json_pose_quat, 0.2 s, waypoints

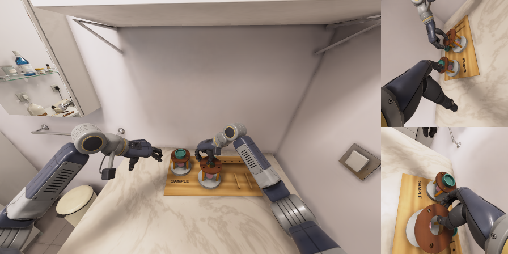R 581 -34 129, 0 -1 -100, 49 87 -1, 28, tips 15 25 125, 24 68 125, 6 67 125, -10 41 63, -22 39 57. L 478 212 206, 26 12 -96, -50 87 -3, 96, tips 15 12 123, 23 -106 124, 6 -106 125, -10 -40 66, -21 -39 60. Base. Camera 124 6 610, 85 5 -53, 6 -100 0
{"right": {"position": [0.581, -0.034, 0.129], "rotation": [0.001, -0.251, -0.968, 0.003], "gripper": 0.028, "thumb": [0.015, 0.025, 0.125], "index": [0.024, 0.068, 0.125], "middle": [0.006, 0.067, 0.125], "ring": [-0.010, 0.041, 0.063], "little": [-0.022, 0.039, 0.057]}, "left": {"position": [0.478, 0.212, 0.206], "rotation": [0.144, -0.256, 0.956, 0.023], "gripper": 0.096, "thumb": [0.015, 0.012, 0.123], "index": [0.023, -0.106, 0.124], "middle": [0.006, -0.106, 0.125], "ring": [-0.010, -0.040, 0.066], "little": [-0.021, -0.039, 0.060]}, "base": [0.000, 0.000, 0.000]}

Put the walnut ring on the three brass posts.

{"right": {"position": [0.581, -0.034, 0.126], "rotation": [0.001, -0.252, -0.968, 0.002], "gripper": 0.014, "thumb": [0.015, 0.028, 0.124], "index": [0.024, 0.067, 0.125], "middle": [0.006, 0.066, 0.125], "little": [-0.021, 0.039, 0.057]}, "left": {"position": [0.478, 0.211, 0.206], "ring": [-0.010, -0.040, 0.067], "little": [-0.020, -0.038, 0.061]}}
